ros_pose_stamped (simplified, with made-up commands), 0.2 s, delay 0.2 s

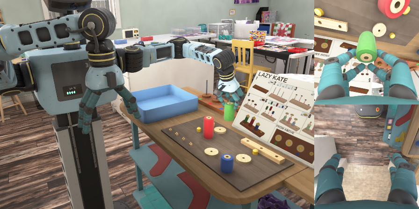R 508 -43 1154, 0 0 -100, 0 100 0, 112, tips 19 -66 131, 19 66 131, -19 66 131, -19 -66 131. L 339 580 984, -4 34 -94, -99 -15 -1, 37, tips 18 26 130, 19 -27 131, -19 -11 127, -19 10 126. Base. Camera 1049 -229 1408, -80 48 -37, 53 85 -5
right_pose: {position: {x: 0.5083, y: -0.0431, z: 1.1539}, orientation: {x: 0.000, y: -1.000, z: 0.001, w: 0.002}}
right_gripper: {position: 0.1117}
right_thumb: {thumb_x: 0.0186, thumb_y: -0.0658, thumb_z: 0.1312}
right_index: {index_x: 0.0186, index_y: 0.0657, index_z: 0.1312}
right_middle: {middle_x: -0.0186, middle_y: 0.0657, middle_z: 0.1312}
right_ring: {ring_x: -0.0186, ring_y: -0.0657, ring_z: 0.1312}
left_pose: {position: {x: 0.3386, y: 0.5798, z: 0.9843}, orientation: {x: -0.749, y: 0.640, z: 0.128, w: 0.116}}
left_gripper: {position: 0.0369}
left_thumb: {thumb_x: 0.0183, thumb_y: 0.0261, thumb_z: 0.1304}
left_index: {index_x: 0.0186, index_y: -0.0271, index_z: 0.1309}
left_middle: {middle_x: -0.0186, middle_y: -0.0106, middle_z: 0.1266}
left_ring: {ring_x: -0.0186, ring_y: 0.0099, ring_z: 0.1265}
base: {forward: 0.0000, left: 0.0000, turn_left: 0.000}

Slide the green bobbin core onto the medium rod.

right_pose: {position: {x: 0.5082, y: -0.0430, z: 1.1541}, orientation: {x: 0.000, y: -1.000, z: 0.000, w: 0.001}}
left_pose: {position: {x: 0.2356, y: 0.6360, z: 1.0044}, orientation: {x: -0.805, y: 0.567, z: 0.142, w: 0.099}}
left_gripper: {position: 0.0220}
left_thumb: {thumb_x: 0.0183, thumb_y: 0.0141, thumb_z: 0.1276}
left_index: {index_x: 0.0186, index_y: -0.0089, index_z: 0.1258}
left_middle: {middle_x: -0.0186, middle_y: -0.0099, middle_z: 0.1263}
left_ring: {ring_x: -0.0186, ring_y: 0.0097, ring_z: 0.1264}
base: {forward: 0.0000, left: -0.0001, turn_left: 0.000}
